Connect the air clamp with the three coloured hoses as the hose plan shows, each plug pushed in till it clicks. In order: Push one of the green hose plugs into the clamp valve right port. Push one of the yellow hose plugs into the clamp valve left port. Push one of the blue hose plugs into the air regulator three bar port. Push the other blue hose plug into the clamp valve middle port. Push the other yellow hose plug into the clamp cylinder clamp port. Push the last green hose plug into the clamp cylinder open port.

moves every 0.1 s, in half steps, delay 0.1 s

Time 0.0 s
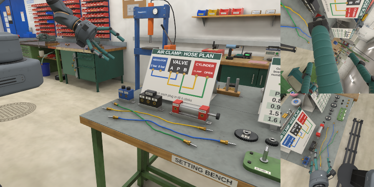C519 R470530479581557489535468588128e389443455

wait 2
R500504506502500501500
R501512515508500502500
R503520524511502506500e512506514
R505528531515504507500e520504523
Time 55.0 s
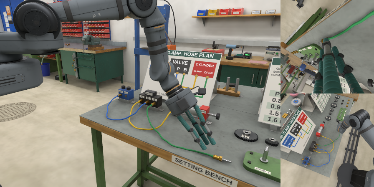C519 R559596388552578465436563543026e499483409

R521532486
R508526494
R502516501
R500510500
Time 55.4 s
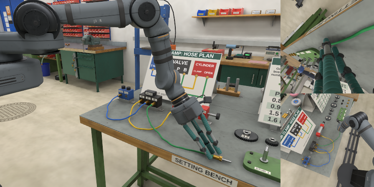C519 R563602385552578465435563542026e501490406

hold
hold
R500506500500500500475
R501506503
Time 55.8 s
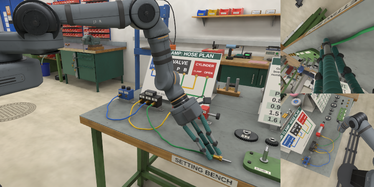C519 R563602385553578466435563542025e501491406

hold
hold
hold
R499498497
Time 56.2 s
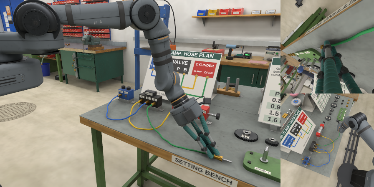C519 R563603386553578466435563542012e501492406

R498488499499498502500
R497474501500494500500
R492458504500480500500
R486448510501464498500
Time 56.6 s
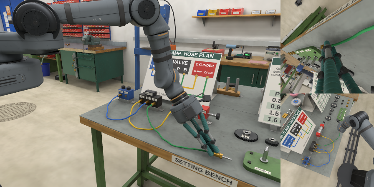C519 R562599386554578468433563539011e501489405

R481458527501452498500
R478474548501446498500
R481490565501444498500
R482498576503444499500
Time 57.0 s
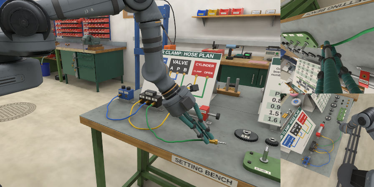C519 R558591393563576488425564514011e496479398

R486502577503442499500
R490502577503442499500
R494502578503442499500
R498502579503442499500
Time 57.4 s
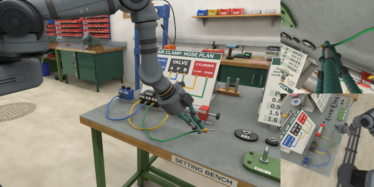C519 R556592410564576515427565482011e494479395

R501502576503442499500
R505502569503442499500
R511504556503444499500
R517508539503446499500
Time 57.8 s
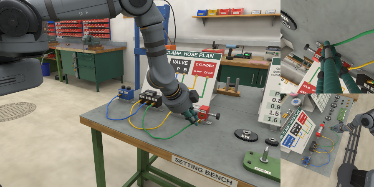C519 R557592426552575541441566454010e495482391

R516508522503456499500
R513506506501468498500
R506502500501482498500
R503498499500494500500
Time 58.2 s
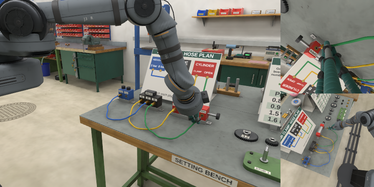C519 R560594430539574555458567439010e501488386

R502498501
hold
hold
R503500503500498500500
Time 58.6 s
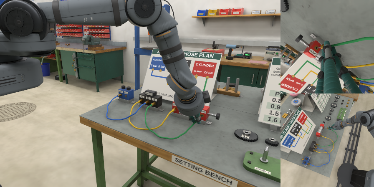C519 R560594430538574555458567439010e501489386

R506498506500496500500
R508500509500496500500
R508500509500496500500
R508500513
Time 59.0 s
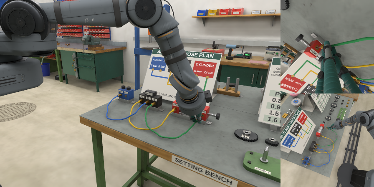C519 R561594431536574556459567438010e502490386

R510498516
R507500511
hold
hold
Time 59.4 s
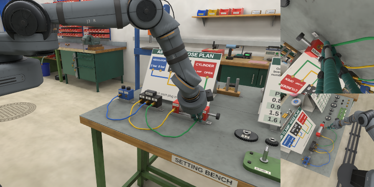C519 R563594433536574556460567437010e502491388

hold
R507500511
R514500521
R520500529
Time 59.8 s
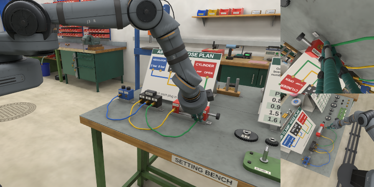C519 R563594434536574556460567437010e502491389

R522500536
R524498537
R526496542
R524498537
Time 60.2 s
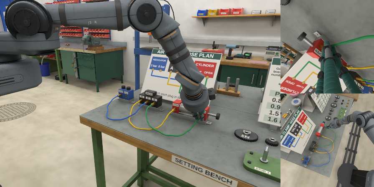C519 R566594437535575555459566437010e503493392

R515498524
R504498508
R494498492
R491498489
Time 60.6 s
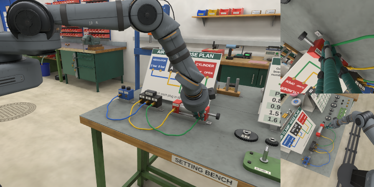C519 R566594438536575556459566437010e503493393

hold
hold
hold
R493496489497500501533
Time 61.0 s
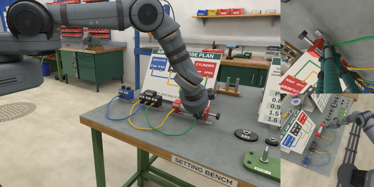C519 R566594438537574557461568438010e503492392

R492490487
R488470479
R486448479
R481428475
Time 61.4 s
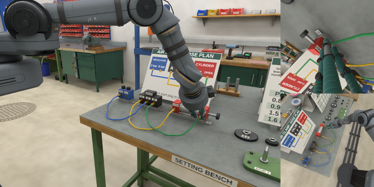C519 R564589434537574556460567437028e502489390

R475414467
R472408462
R474414462e467426466
R481438473e471450472
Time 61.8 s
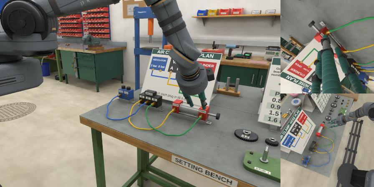C519 R559571427537574556460567437043e498471385

R486462483
R494484494
hold
hold
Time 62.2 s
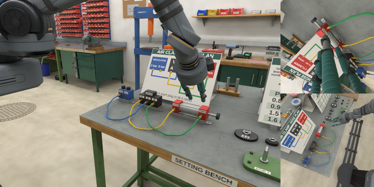C519 R556563424536575556460567437043e493463381

hold
hold
hold
hold
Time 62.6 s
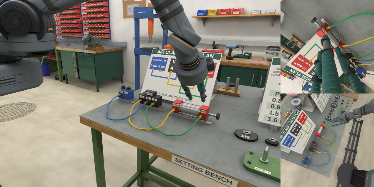C519 R556564424536575556460567437043e493463381

hold
hold
hold
hold
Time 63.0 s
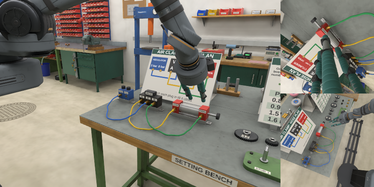C519 R556564424536575556460567437043e493463381

done
